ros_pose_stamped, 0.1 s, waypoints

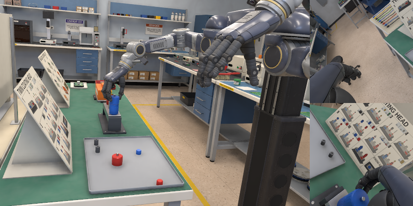R 478 -318 1007, -1 0 -100, 91 42 -1, 35, tips 14 21 124, 24 71 125, 6 71 125, -10 41 56, -21 40 52. L 361 380 1226, 0 0 -100, -100 0 0, 96, tips 15 12 123, 21 -106 124, 4 -106 125, -13 -107 122, -28 -104 102. Base. Camera 664 867 1314, -29 -92 -26, -96 28 8
right_pose: {position: {x: 0.4784, y: -0.3178, z: 1.0071}, orientation: {x: -0.540, y: -0.841, z: 0.003, w: 0.002}}
right_gripper: {position: 0.0353}
right_thumb: {thumb_x: 0.0143, thumb_y: 0.0206, thumb_z: 0.1244}
right_index: {index_x: 0.0243, index_y: 0.0709, index_z: 0.1255}
right_middle: {middle_x: 0.0065, middle_y: 0.0710, middle_z: 0.1251}
right_ring: {ring_x: -0.0102, ring_y: 0.0412, ring_z: 0.0565}
right_little: {little_x: -0.0214, little_y: 0.0402, little_z: 0.0518}
left_pose: {position: {x: 0.3615, y: 0.3802, z: 1.2262}, orientation: {x: 0.706, y: -0.709, z: -0.002, w: 0.001}}
left_gripper: {position: 0.0960}
left_thumb: {thumb_x: 0.0151, thumb_y: 0.0120, thumb_z: 0.1231}
left_index: {index_x: 0.0211, index_y: -0.1057, index_z: 0.1242}
left_middle: {middle_x: 0.0040, middle_y: -0.1062, middle_z: 0.1253}
left_ring: {ring_x: -0.0125, ring_y: -0.1069, ring_z: 0.1215}
left_little: {little_x: -0.0281, little_y: -0.1044, little_z: 0.1022}
base: {forward: 0.0000, left: 0.0000, turn_left: 0.000}

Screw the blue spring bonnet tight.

right_pose: {position: {x: 0.4781, y: -0.3179, z: 1.0066}, orientation: {x: -0.688, y: -0.726, z: 0.002, w: 0.003}}
right_gripper: {position: 0.0211}
right_thumb: {thumb_x: 0.0158, thumb_y: 0.0355, thumb_z: 0.1214}
right_index: {index_x: 0.0228, index_y: 0.0617, index_z: 0.1235}
right_middle: {middle_x: 0.0061, middle_y: 0.0635, middle_z: 0.1231}
right_ring: {ring_x: -0.0102, ring_y: 0.0432, ring_z: 0.0556}
right_little: {little_x: -0.0210, little_y: 0.0402, little_z: 0.0518}
left_pose: {position: {x: 0.3613, y: 0.3804, z: 1.2262}, orientation: {x: 0.704, y: -0.710, z: -0.002, w: -0.002}}
base: {forward: 0.0006, left: -0.0006, turn_left: 0.000}
